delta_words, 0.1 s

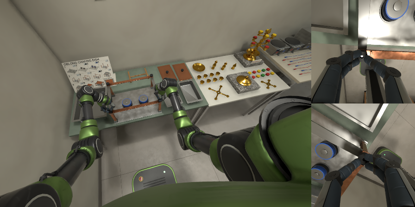R 34 809 551, 2 100 -1, 78 -2 -62, 8, tips 0 -14 147, 12 11 147, -12 11 147. L -347 807 450, 0 100 0, 98 1 22, 6, tips 0 10 145, 12 -12 148, -12 -15 149. Base. Camera 1025, 0 85 53, 100 0 0

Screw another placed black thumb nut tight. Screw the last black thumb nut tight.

R left 1 up 2 near 1 ccw 34 tipleft 1 close 3t500502499i500499500m500499500 L right 1 up 1 near 1 ccw 27 tipright 1 close 1t500500500i500501499m500502499
